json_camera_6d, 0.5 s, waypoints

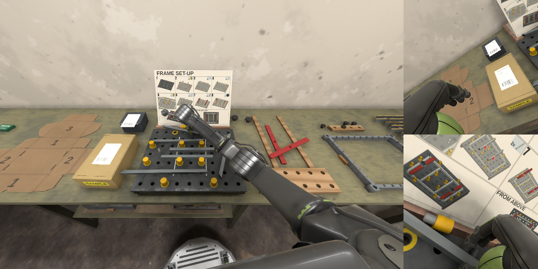R -54 -18 745, 0 71 71, 28 -68 68, 10, tips 15 34 124, 24 60 125, 6 59 125, -10 40 63, -21 39 57. L -472 64 234, 0 71 71, 18 70 -70, 96, tips 15 12 123, 21 -106 124, 4 -106 125, -13 -107 122, -28 -104 102. Base. Head -10 45. Camera 1390, 0 -71 -71
{"right": {"position": [-0.054, -0.018, 0.745], "rotation": [-0.961, -0.194, 0.195, 0.275, -0.680, 0.679], "gripper": 0.010, "thumb": [0.015, 0.034, 0.124], "index": [0.024, 0.060, 0.125], "middle": [0.006, 0.059, 0.125], "ring": [-0.010, 0.040, 0.063], "little": [-0.021, 0.039, 0.057]}, "left": {"position": [-0.472, 0.064, 0.234], "rotation": [0.984, -0.123, 0.126, 0.176, 0.696, -0.696], "gripper": 0.096, "thumb": [0.015, 0.012, 0.123], "index": [0.021, -0.106, 0.124], "middle": [0.004, -0.106, 0.125], "ring": [-0.013, -0.107, 0.122], "little": [-0.028, -0.104, 0.102]}, "base": [0.000, 0.000, 0.000], "head": [-0.176, 0.784]}

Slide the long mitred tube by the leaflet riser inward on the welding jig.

{"right": {"position": [-0.053, -0.009, 0.734], "rotation": [-0.997, -0.059, 0.059, 0.083, -0.704, 0.706], "gripper": 0.000, "thumb": [0.017, 0.051, 0.118], "index": [0.023, 0.051, 0.122], "middle": [0.006, 0.050, 0.122], "ring": [-0.010, 0.040, 0.058], "little": [-0.021, 0.039, 0.053]}, "left": {"position": [-0.472, 0.064, 0.234], "rotation": [0.984, -0.123, 0.126, 0.176, 0.697, -0.695], "gripper": 0.096, "thumb": [0.015, 0.012, 0.123], "index": [0.021, -0.106, 0.124], "middle": [0.004, -0.106, 0.125], "ring": [-0.013, -0.107, 0.122], "little": [-0.028, -0.104, 0.102]}, "base": [0.000, 0.000, 0.000], "head": [-0.175, 0.784]}
